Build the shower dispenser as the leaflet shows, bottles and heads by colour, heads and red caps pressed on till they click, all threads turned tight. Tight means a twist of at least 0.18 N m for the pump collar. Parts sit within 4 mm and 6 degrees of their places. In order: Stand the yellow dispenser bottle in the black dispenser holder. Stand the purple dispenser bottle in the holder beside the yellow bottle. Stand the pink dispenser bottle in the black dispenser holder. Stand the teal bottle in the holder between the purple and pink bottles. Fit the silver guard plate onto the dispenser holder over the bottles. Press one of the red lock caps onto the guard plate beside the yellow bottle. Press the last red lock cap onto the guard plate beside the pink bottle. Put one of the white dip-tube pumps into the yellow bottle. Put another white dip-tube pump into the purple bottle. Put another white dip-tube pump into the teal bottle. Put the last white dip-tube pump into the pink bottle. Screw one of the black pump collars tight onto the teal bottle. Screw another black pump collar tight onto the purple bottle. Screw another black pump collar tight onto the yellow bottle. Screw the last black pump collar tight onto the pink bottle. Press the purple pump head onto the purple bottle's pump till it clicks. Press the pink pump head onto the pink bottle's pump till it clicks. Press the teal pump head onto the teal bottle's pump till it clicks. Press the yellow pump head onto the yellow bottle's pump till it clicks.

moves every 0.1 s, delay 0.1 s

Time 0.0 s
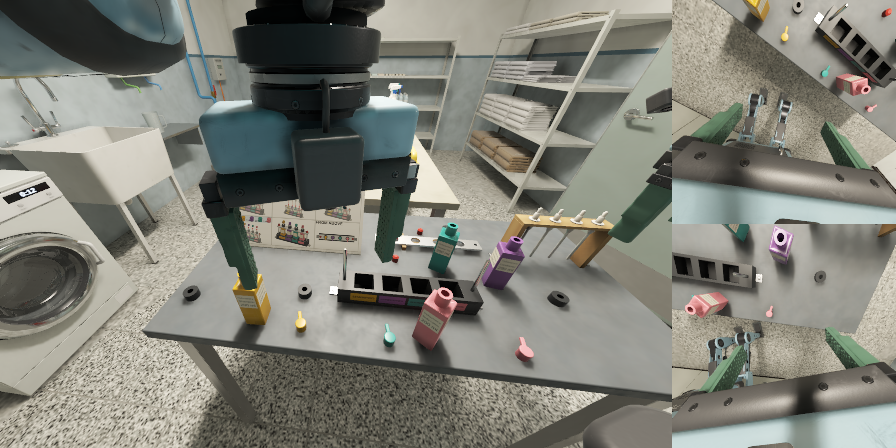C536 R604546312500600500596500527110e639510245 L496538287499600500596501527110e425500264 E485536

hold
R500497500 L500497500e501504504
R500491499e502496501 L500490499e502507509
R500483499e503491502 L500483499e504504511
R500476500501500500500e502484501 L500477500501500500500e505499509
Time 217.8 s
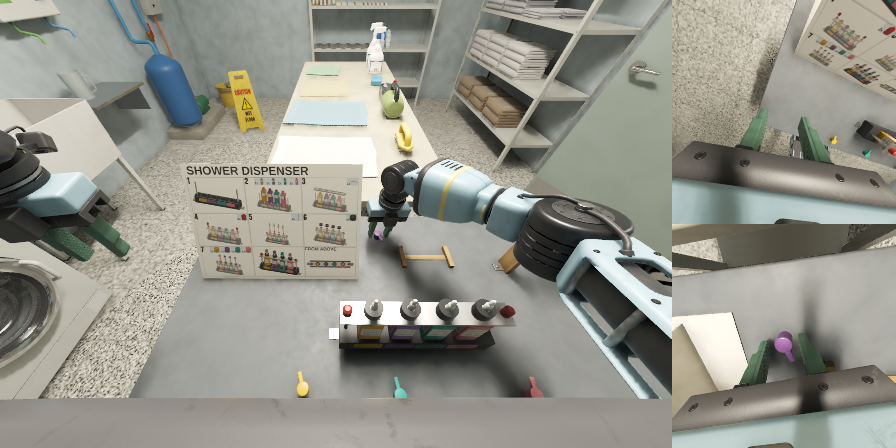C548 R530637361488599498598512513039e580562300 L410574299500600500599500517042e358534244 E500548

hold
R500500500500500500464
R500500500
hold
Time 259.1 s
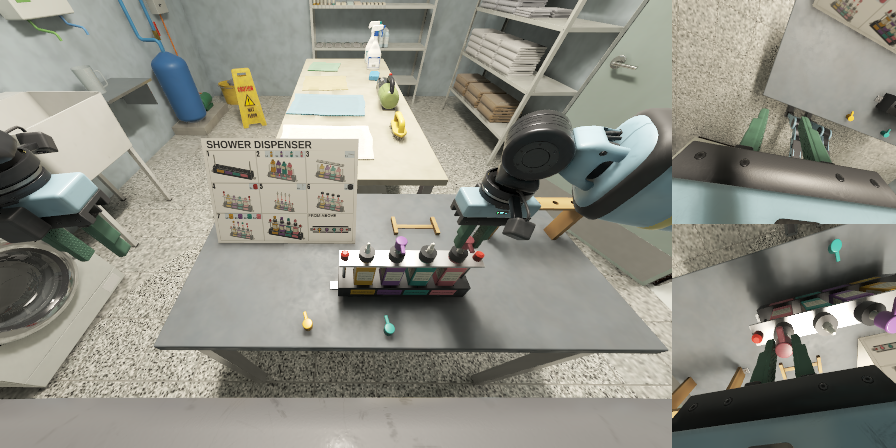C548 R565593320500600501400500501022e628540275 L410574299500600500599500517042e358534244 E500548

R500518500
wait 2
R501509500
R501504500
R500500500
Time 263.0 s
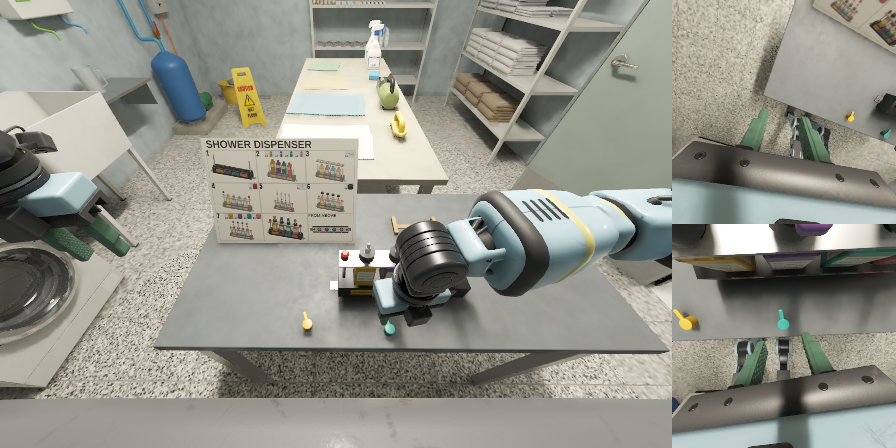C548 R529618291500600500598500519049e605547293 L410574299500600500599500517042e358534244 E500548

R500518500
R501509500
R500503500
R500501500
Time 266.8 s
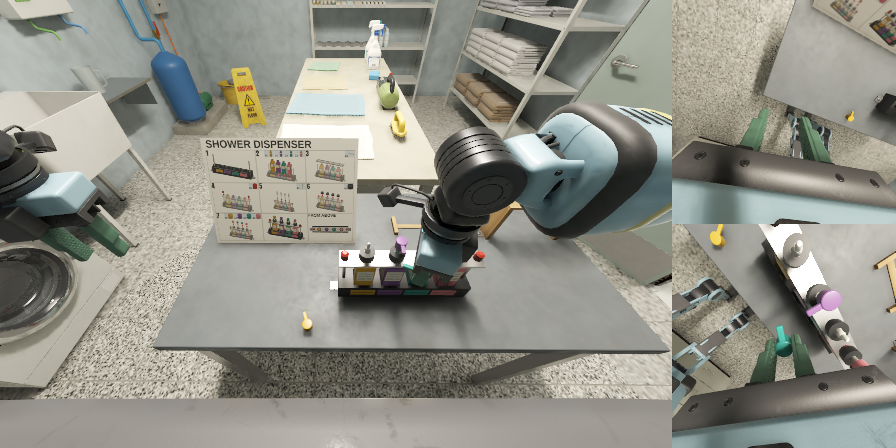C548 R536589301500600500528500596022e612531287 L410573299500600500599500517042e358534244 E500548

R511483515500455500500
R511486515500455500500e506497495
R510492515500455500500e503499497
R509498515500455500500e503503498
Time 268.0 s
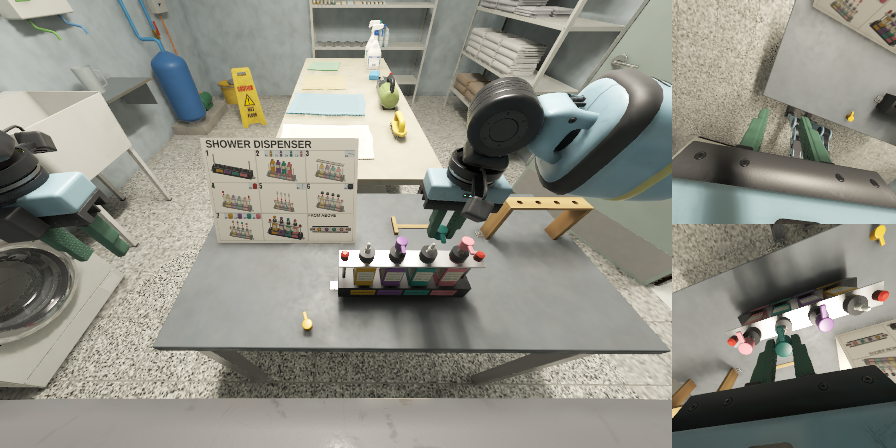C548 R548585319500600500400500505022e617535284 L410573299500600500599500517042e358534244 E500548

R500506500501498500500
hold
R500500500500500500500
hold
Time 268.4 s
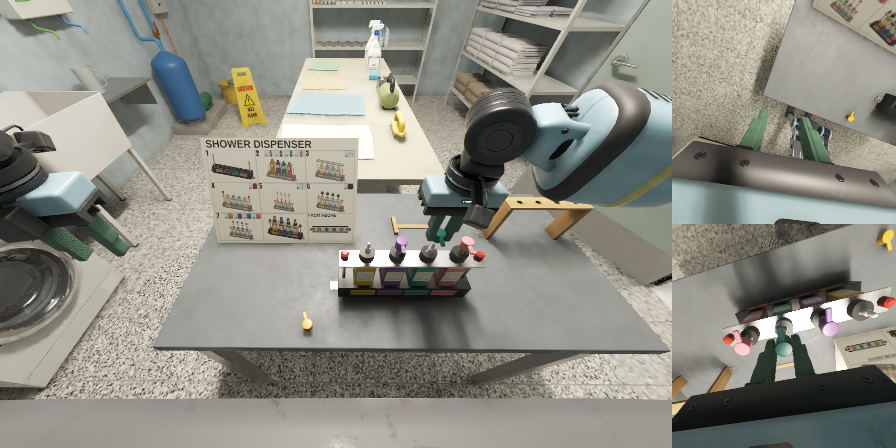C548 R548587319500600501400500501022e617536284 L410573299500600500599500517042e358534244 E500548

hold
R500506501500499500500
R500511502500498500500
R500511501
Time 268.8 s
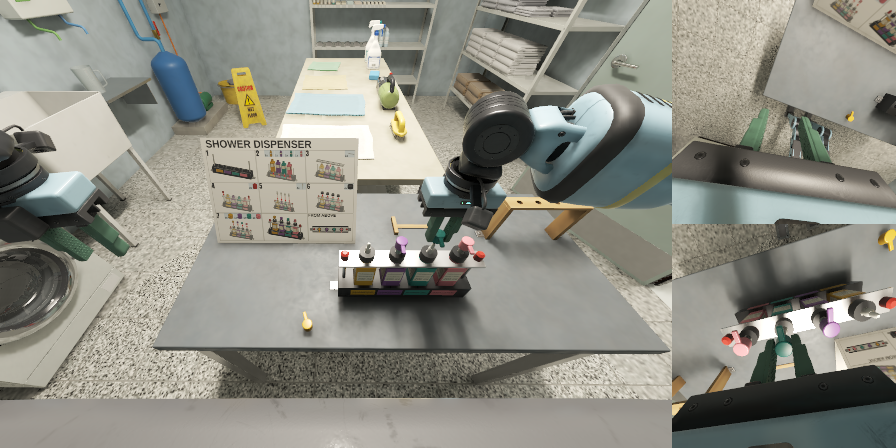C548 R548589320500600500400500500022e617537284 L410573299500600500599500517042e358534244 E500548

R500508501
R500505500
hold
hold
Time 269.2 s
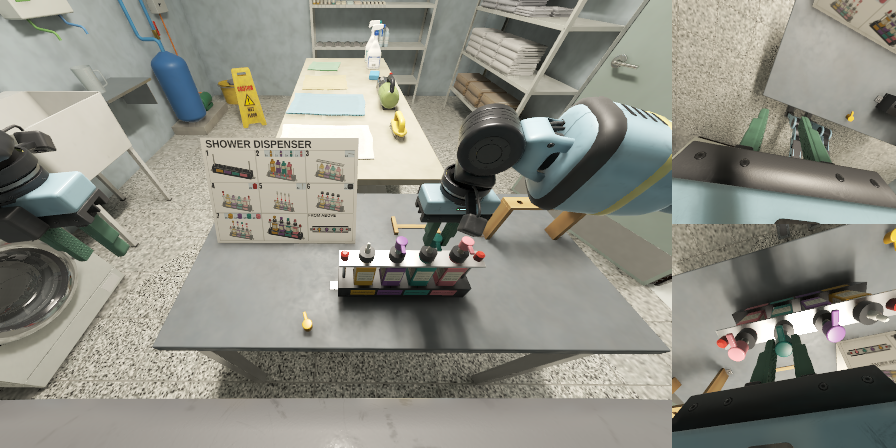C548 R548592320500600500400500499022e617539284 L410573299500600500599500517042e358534244 E500548

R500506500
R500512500
R501514500
R501515500
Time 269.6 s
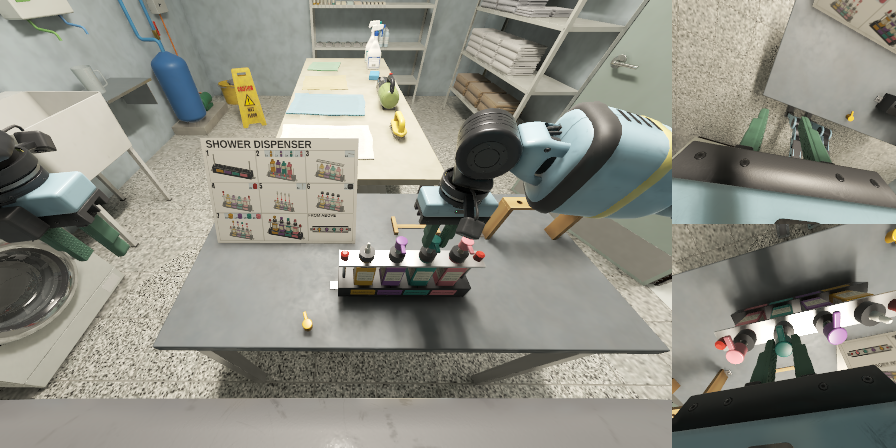C548 R548593320500600501400500499022e617540285 L410573299500600500599500517042e358534244 E500548

R501513501
hold
hold
R501507501
R501503501
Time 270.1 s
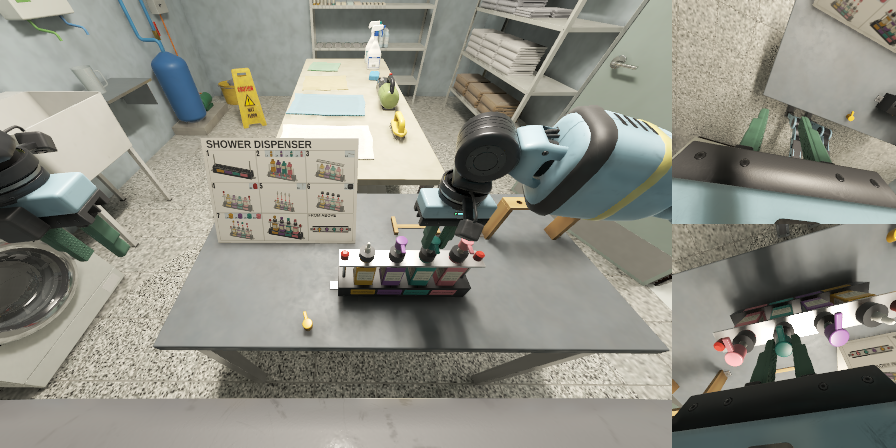C548 R548594320500600501400500499022e617540285 L410573299500600500599500517042e358534244 E500548

R500500501
R500498500
R500497500
hold
hold
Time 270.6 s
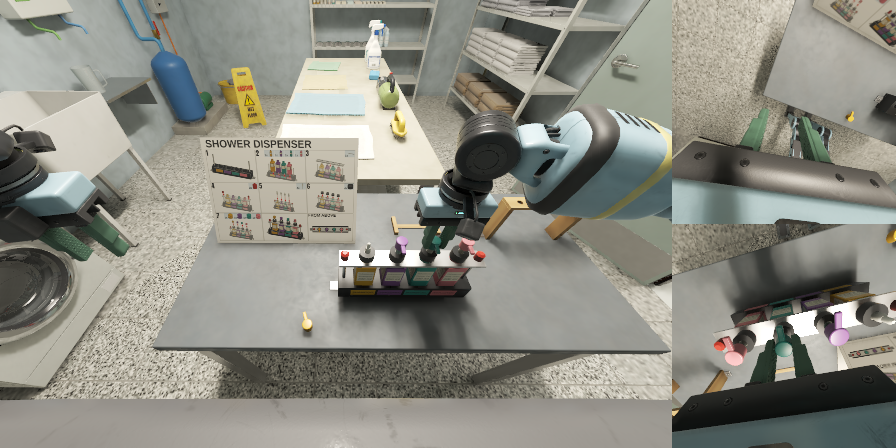C548 R548594320500600500400500499022e617540284 L410573299500600500599500517042e358534244 E500548

R500498500500500500517
hold
hold
R500500500
R500495500
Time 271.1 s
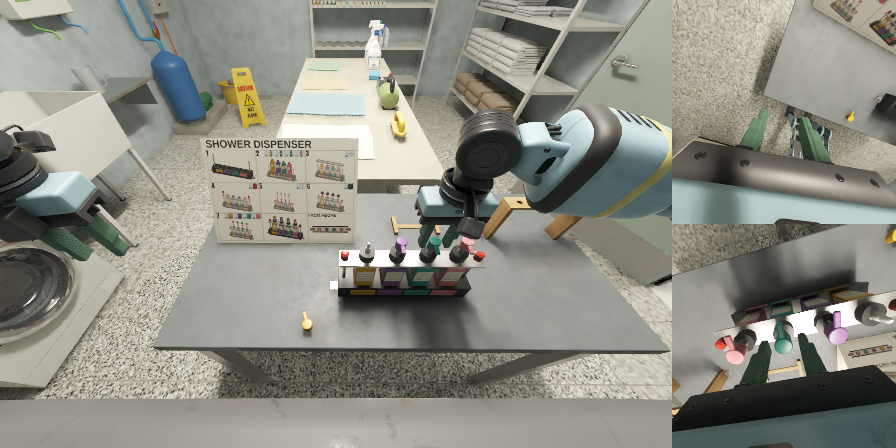C548 R548593320500600500400500499039e617540284 L410573299500600500599500517042e358534244 E500548

R500486500e499490500
R492479497500499500500
R478477491500496500500
R464482485500494500505
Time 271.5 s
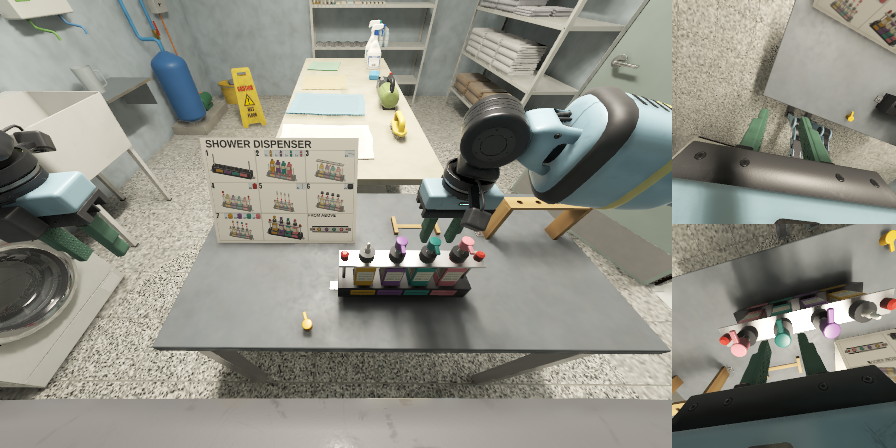C548 R547587320500600500400500499039e616536285 L410573299500600500599500517042e358534244 E500548

R453492482500493500500
R447500480500492500503e462494523
R446504479500491500500e459496522
R451514481500492500500e458503520
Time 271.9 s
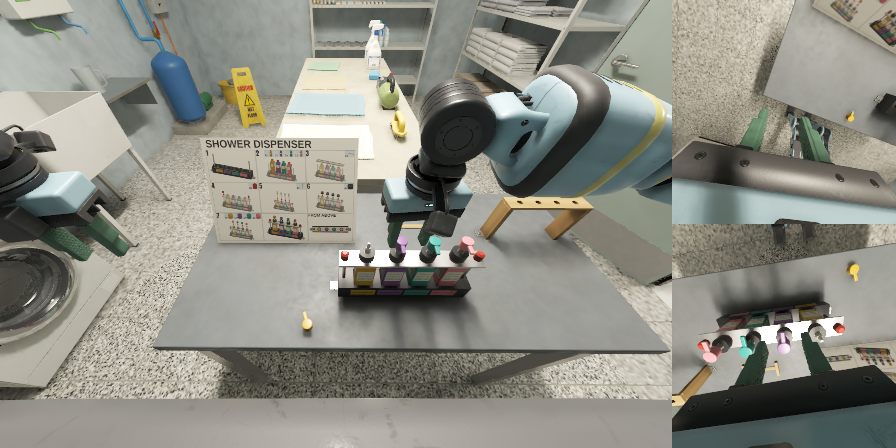C548 R528583312500600500401500488047e603533293 L410573299500600500599500517042e358534244 E500548

R458530484499494500500e464512516
R463541486500494500500
R465543487500494500500
R465545486500494500503
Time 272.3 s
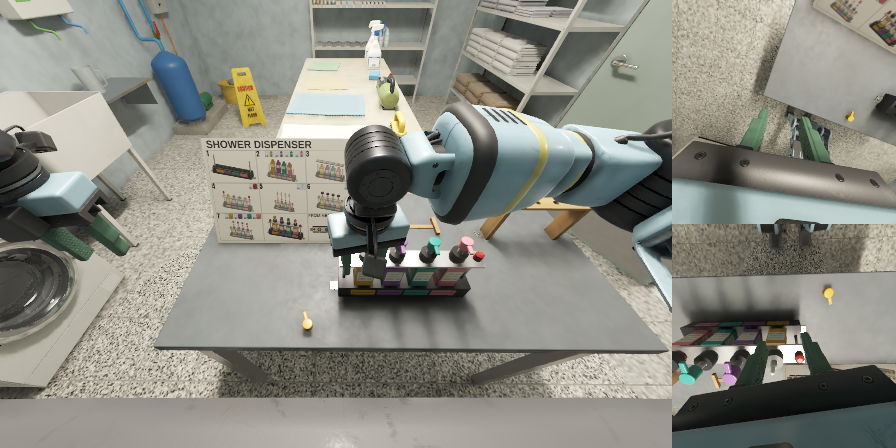C548 R508595304500600500403500477047e586538301 L410574299500600500599500517042e358534244 E500548

R464543486500495501500
R465541486500495501500
R468538488501495500500
R473533490501495500500e470516500
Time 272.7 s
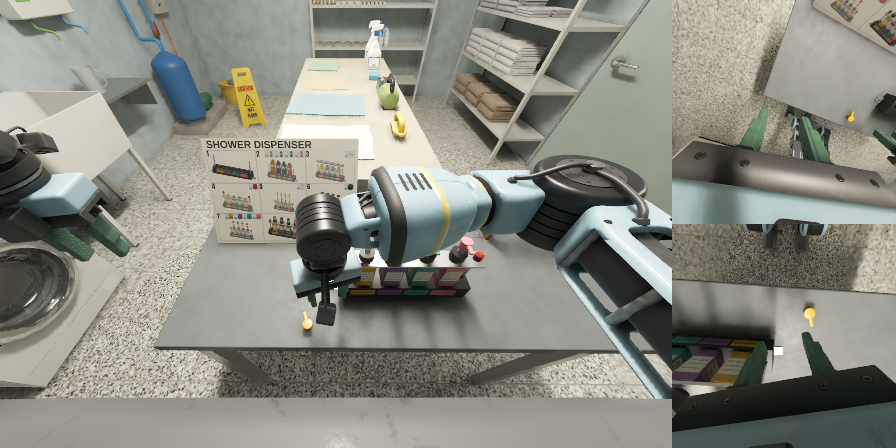C548 R493614297500600499405500469050e570550304 L410574299500600500599500517042e358534244 E500548

R479526491500496500500
R484519494
R490512496500499501500
R495507498500499501500
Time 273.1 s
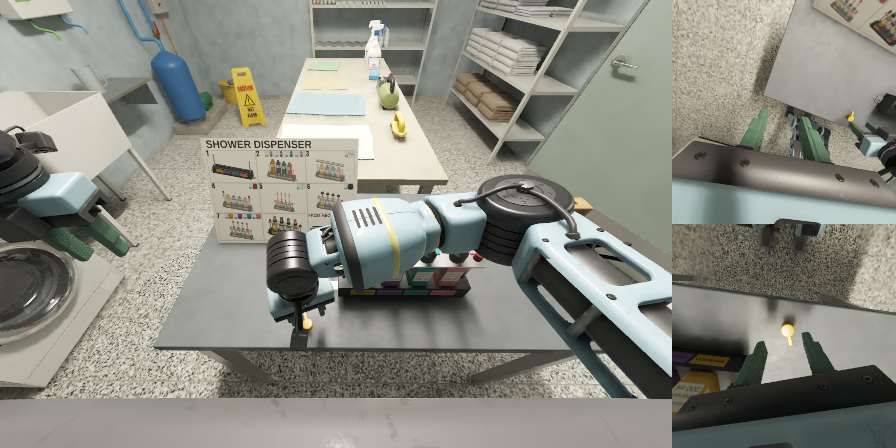C548 R483625293501600500407501464050e558556303 L410574299500600500599500517042e358534244 E500548

hold
hold
hold
hold
hold
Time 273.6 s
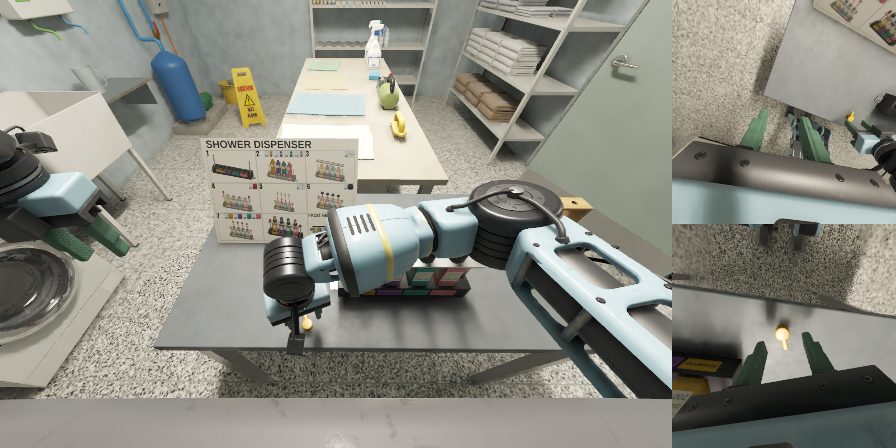C548 R482627293500600500407500463050e557557303 L410574299500600500599500517042e358534244 E500548

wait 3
R500508500500501500496
R500516500500502500490
R501520499500502500500
R501521500500502500500
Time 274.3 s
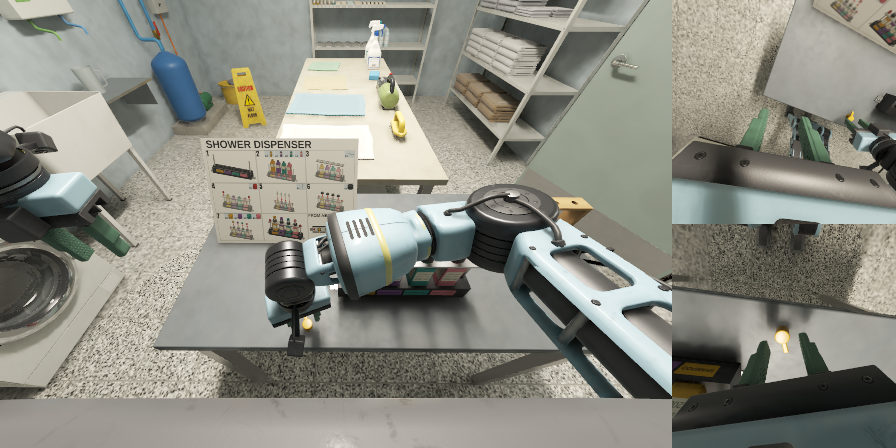C548 R482631293500600500406500465040e557559302 L410574299500600500599500517042e358534244 E500548

R501517500500502500500
R501510500
R501505500
R500502500501500500497
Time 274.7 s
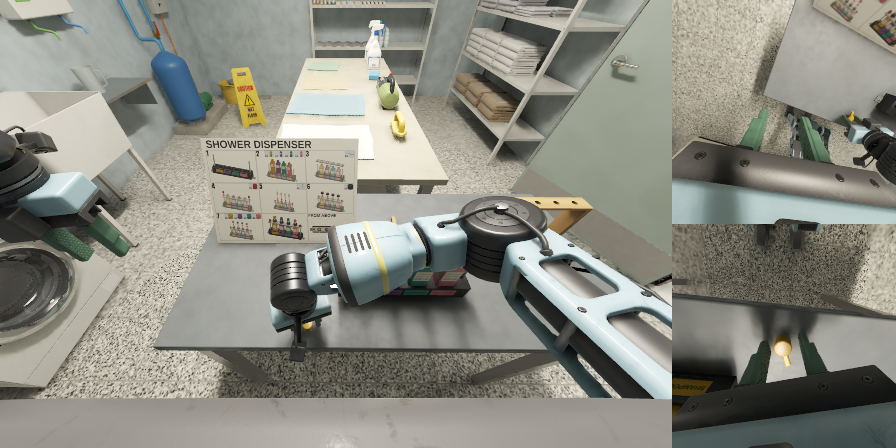C548 R482638292500600499406500467040e557563301 L410574299500600500599500517042e358534244 E500548

R500500500
R500499500500500500463
hold
hold
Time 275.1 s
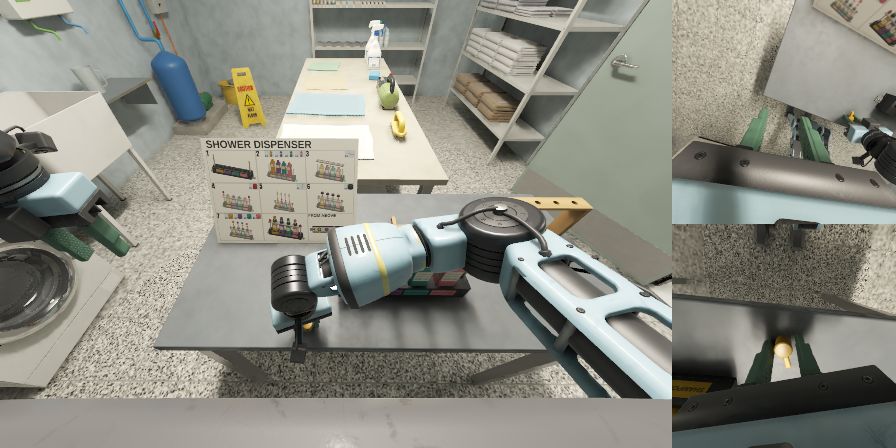C548 R482638292500600500406500467023e557564301 L410574299500600500599500517042e358534244 E500548

hold
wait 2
R500489500
R500477500500502500500
R503464502500509500500
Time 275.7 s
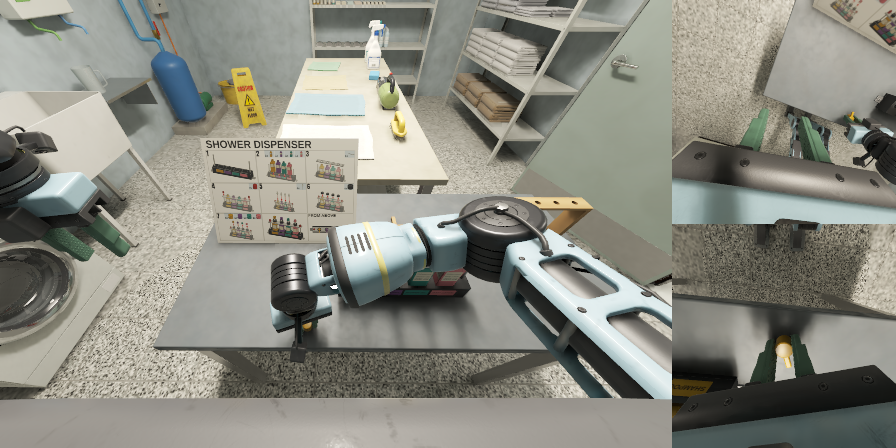C548 R482636292500600500406500467022e557563301 L410574299500600500599500517042e358534244 E500548

R506458504500519500500e509476505
R510463508500531500500
R514474510500541500500
R515480511500545501500
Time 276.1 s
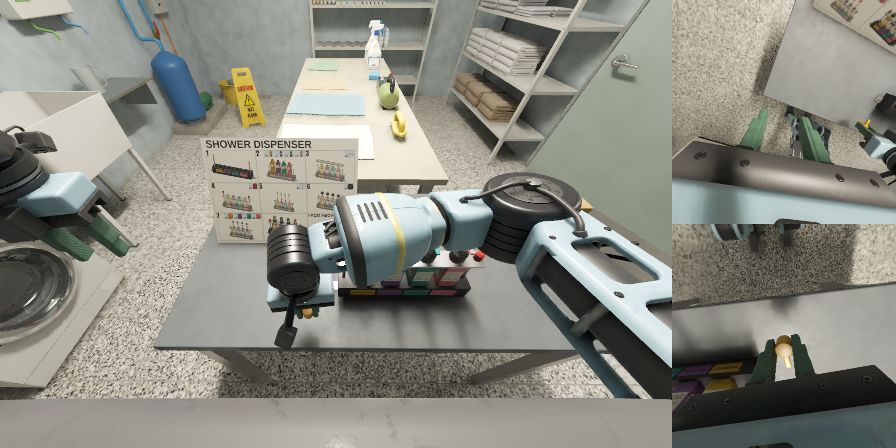C548 R485620295500600500400500495022e561554303 L410573299500600500599500517042e358534244 E500548

R515480512500545500500
R515478512500545500500e515489500
R515476512500546500500e516486500
R515475512500546500500e515487500
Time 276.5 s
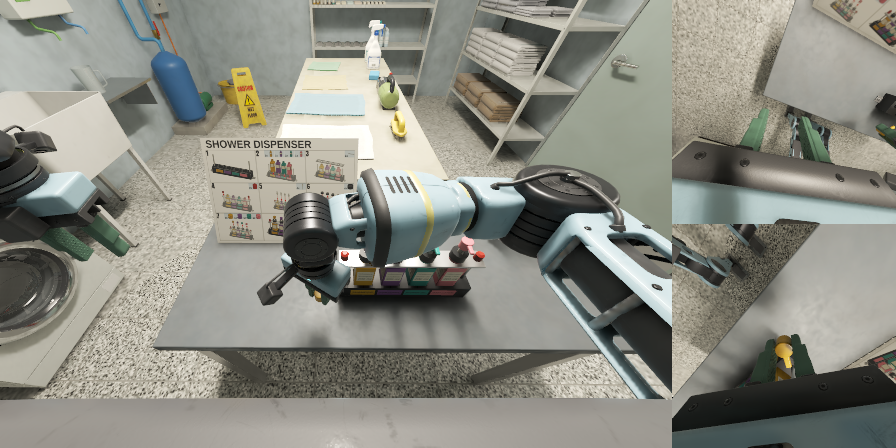C548 R491611300500600500420500560022e569551303 L410573299500600500599500517042e358534244 E500548

R515475512500546500500e515489499
R515476511501546500500e515488498
R515477511501545500500e514488498
R515478512500545500500e513489498
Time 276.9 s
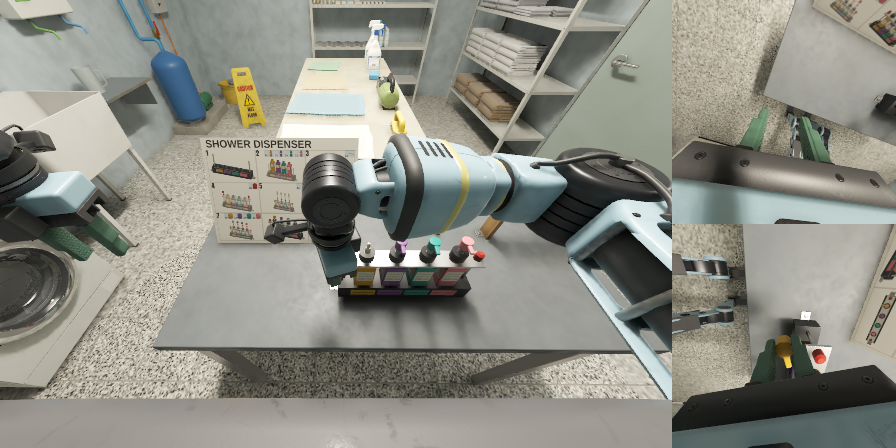C548 R498599305500600500477500597022e576545303 L410573299500600500599500517042e358534244 E500548

R515479512500546500500e514489497
R515480512501546500500e512489497
R515482512500546500500e512490497
R515483512500545501500e513488496
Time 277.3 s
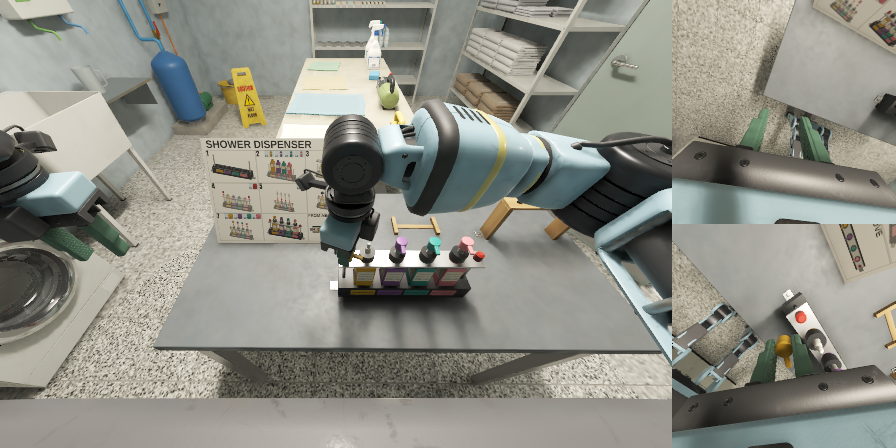C548 R505590311500600500545500589022e581540302 L410573299500600500599500517042e358534244 E500548

R515484512501545501500
R514489511501543500500
R513495510500540500500
R511501508500534500500
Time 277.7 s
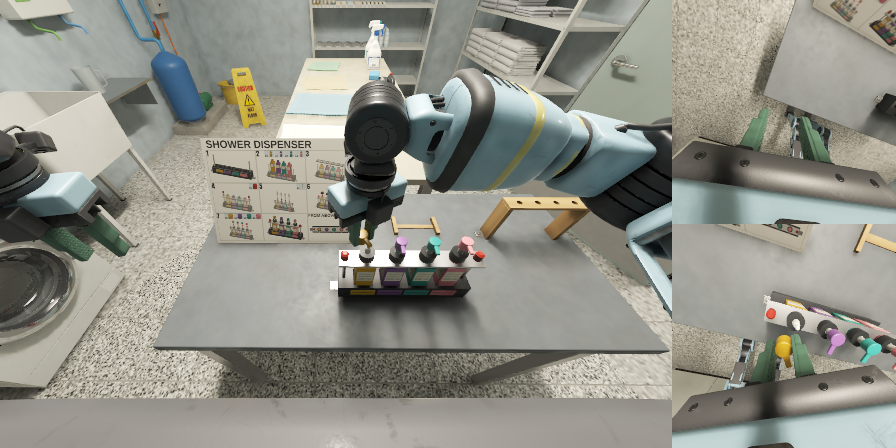C548 R511584316500600500591500541022e587536300 L410573299500600500599500517042e358534244 E500548

R509506507500526500500
R505510504500515500500
R502511501
R500507500
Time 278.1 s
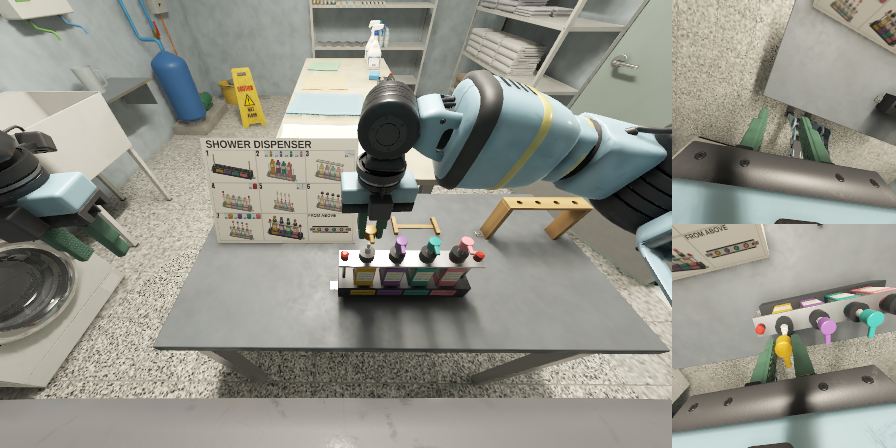C548 R515586319500600500600500503022e590537300 L410573299500600500599500517042e358534244 E500548

R500502500500500500500
hold
hold
hold
R500505500
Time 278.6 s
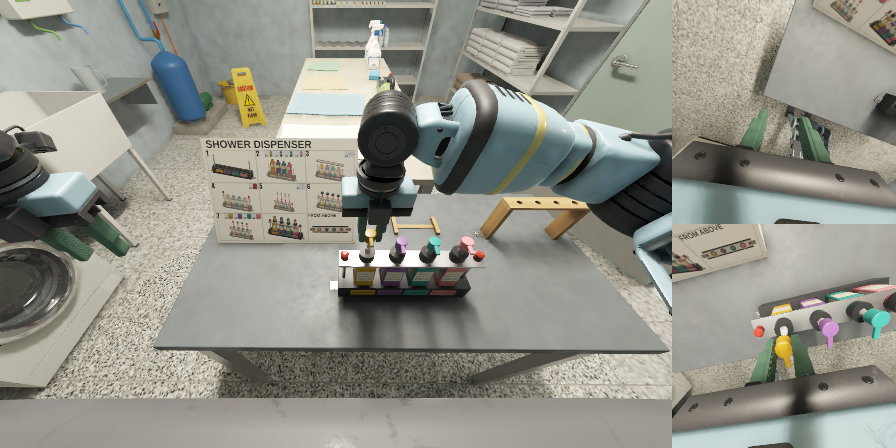C548 R515588319500600500600500502022e590538300 L410573299500600500599500517042e358534244 E500548

R500511500
R500512500
R500509500
R500505500
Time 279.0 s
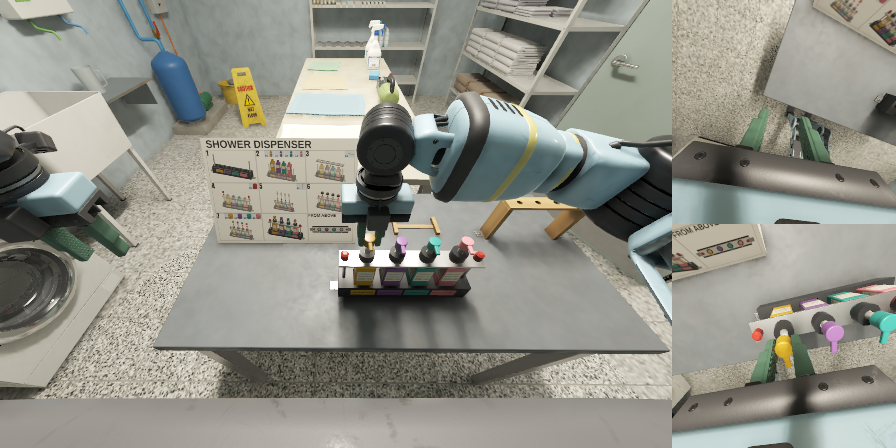C548 R515592319500600500600500502022e590540300 L410573299500600500599500517042e358534244 E500548

hold
hold
R500507500e501500500
R500513500
R500515500
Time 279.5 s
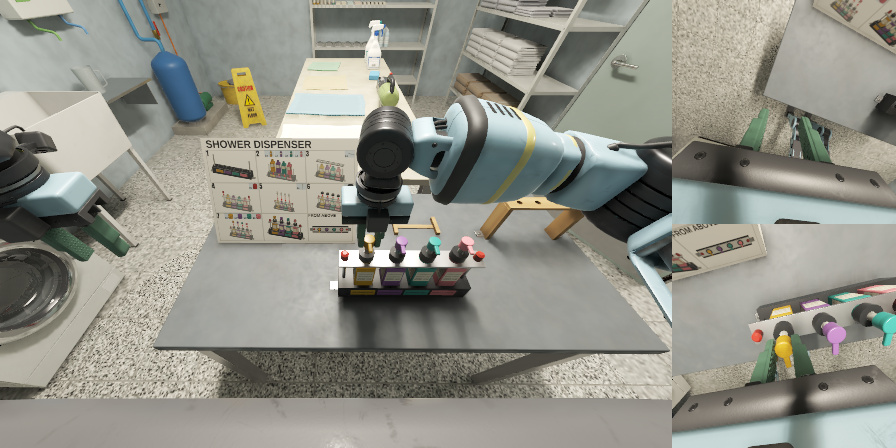C548 R515593319500600500600500502022e590540300 L410573299500600500599500517042e358534244 E500548

R501517500
R501517500
hold
hold
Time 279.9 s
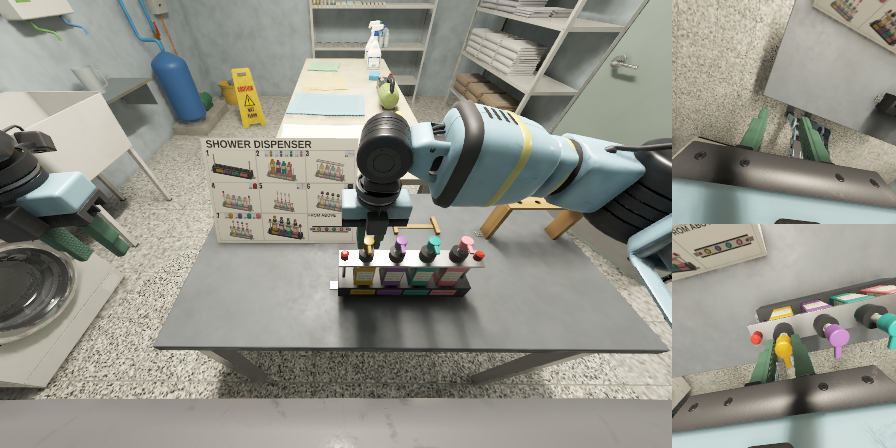C548 R515594319500600501600500502022e590541300 L410573299500600500599500517042e358534244 E500548

R500508500
R501503500
R500500500
R500498500
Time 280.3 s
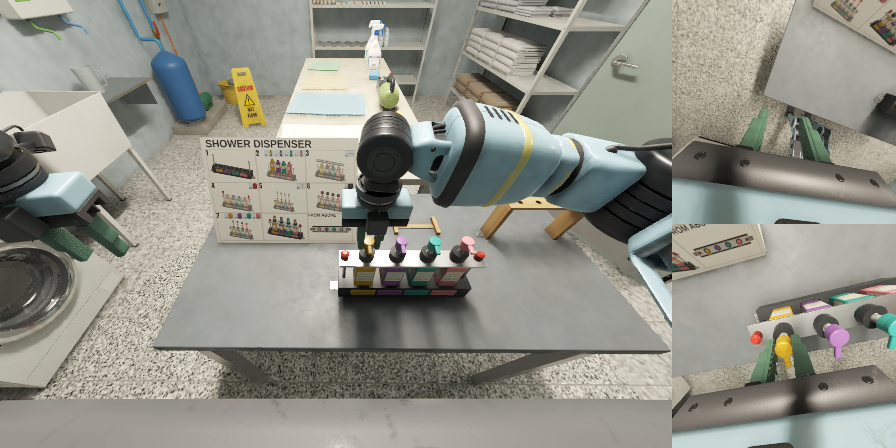C548 R515594319500600500600500502022e590541299 L410573299500600500599500517042e358534244 E500548

R500497499
hold
R500498500
hold
R500498500500500500517
hold
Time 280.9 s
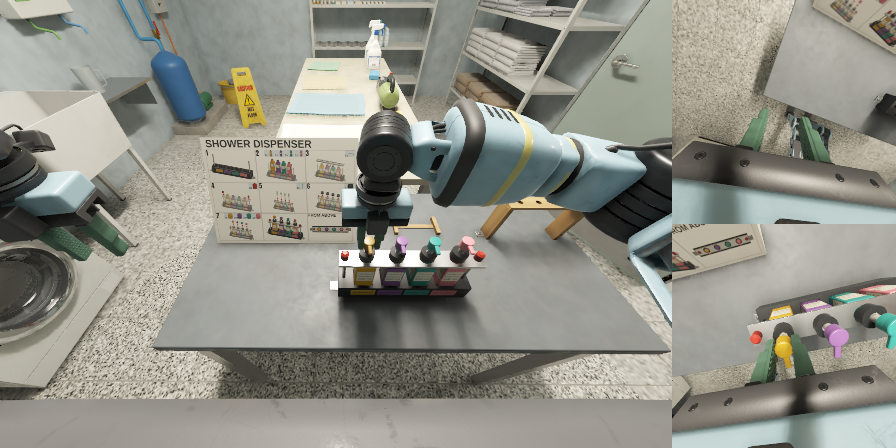C548 R515594319500600500600500502022e590541299 L410573299500600500599500517042e358534244 E500548

hold
hold
R500499500
R500491500
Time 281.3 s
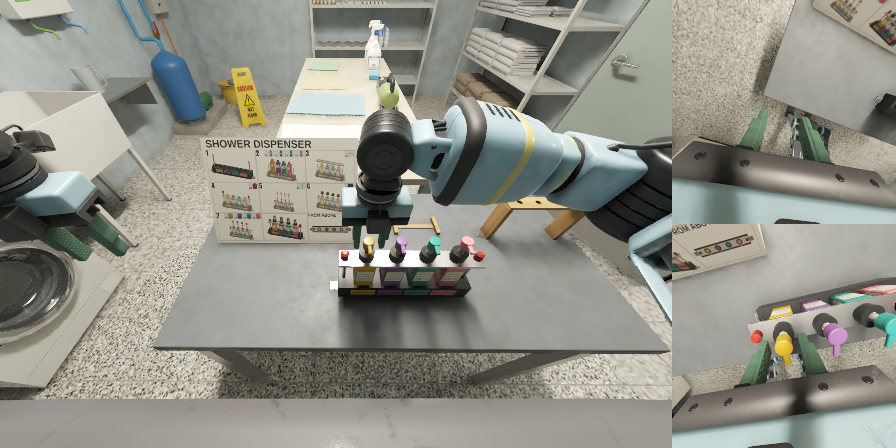C548 R515593319500600500600500502039e590541300 L410573299500600500599500517042e358534244 E500548

R503482499
R515477496
R529476492
R542481489e539489481
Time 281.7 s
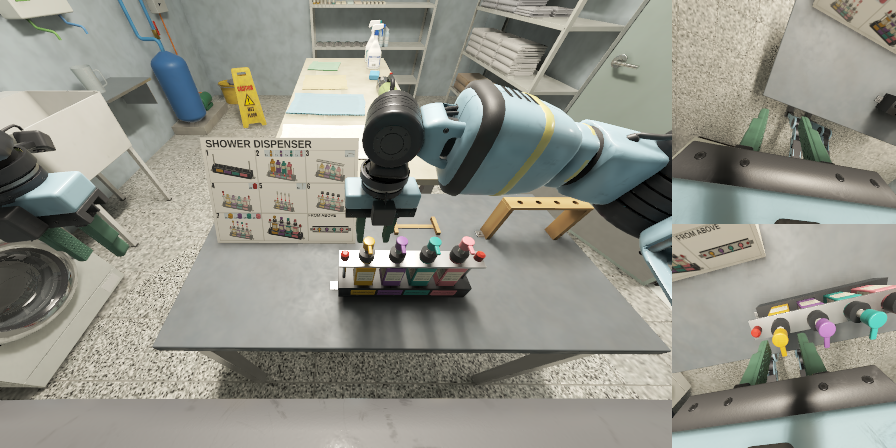C548 R518586318500600500600500502039e593538298 L410573299500600500599500517042e359534244 E500548

R551489487
R555493486
R555495486
R555494486
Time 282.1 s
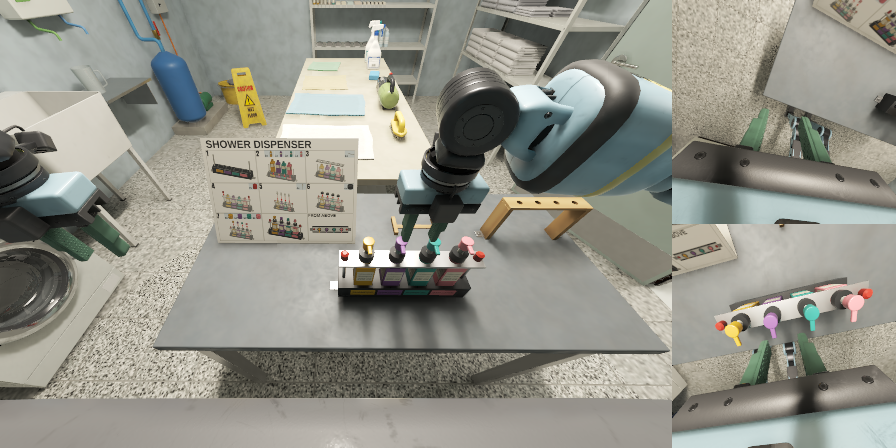C548 R539580313500600500600500502039e612535288 L410573299500600500599500517042e358534244 E500548

R555493486
R555493486e536500457
R554494486e533501455
R550494487e527501457
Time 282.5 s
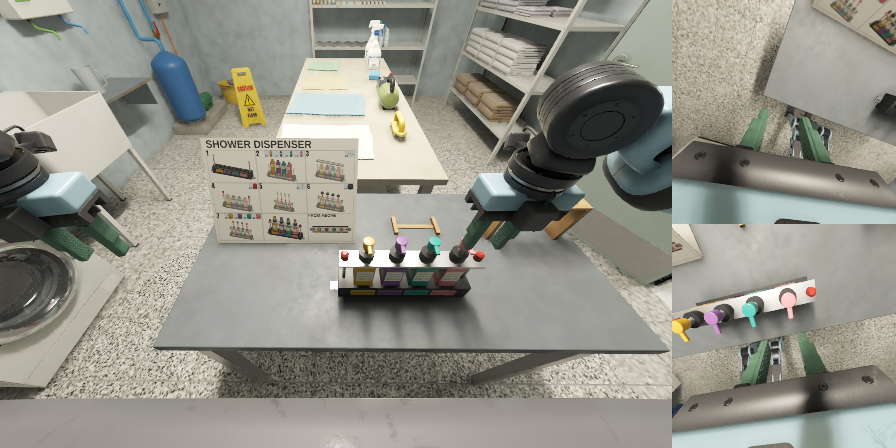C548 R563577308500600500600500502039e630537271 L410574299500600500599500517042e358534244 E500548

R545495488
R537494491
R529497493499500500500
R520498495
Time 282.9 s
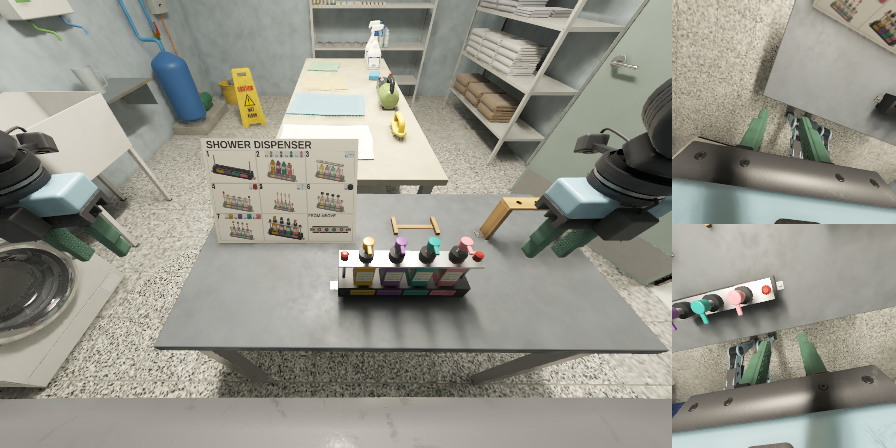C548 R583575303500600500600500502039e640538253 L410574299500600500599500517042e358534244 E500548

R512499497
R506499499
hold
hold
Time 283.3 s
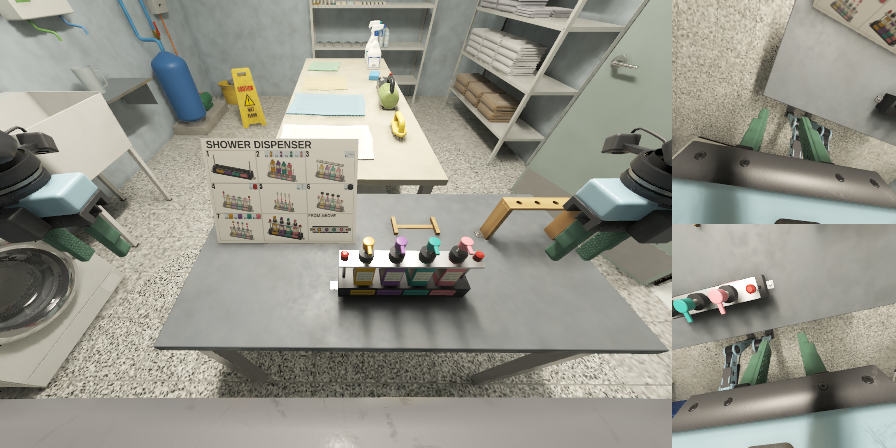C548 R590574302500600500600500502039e642539248 L410574299500600500599500517042e358534244 E500548

hold
hold
hold
hold
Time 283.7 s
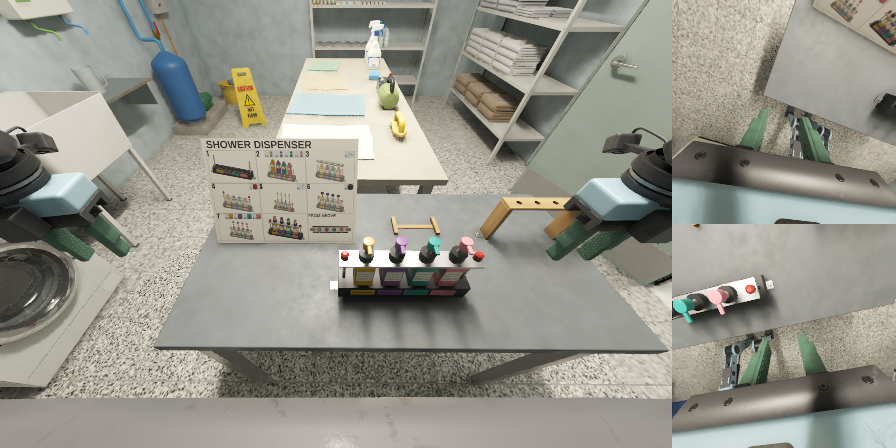C548 R590574302500600500600500502039e642539248 L410574299500600500599500517042e358534244 E500548

hold
hold
hold
